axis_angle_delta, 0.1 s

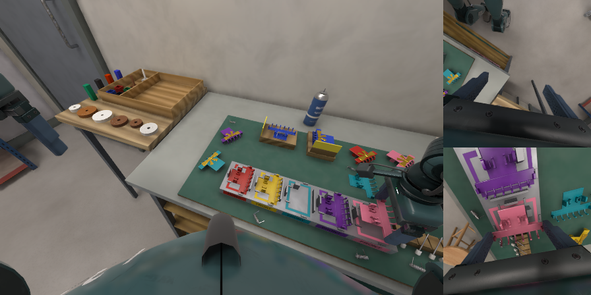R 267 -394 912, -2 -19 -98, 93 -37 5, 99. L 310 342 1105, 0 0 -100, 0 100 0, 110. Base. Head 0 46. Camera 110 0 1309, 70 0 -72, 0 -100 0

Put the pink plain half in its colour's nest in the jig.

right position: 0.0 0.0 -0.2; gripper: 9.2
base: 0.0 0.0 0.0
head: 0.1 0.0
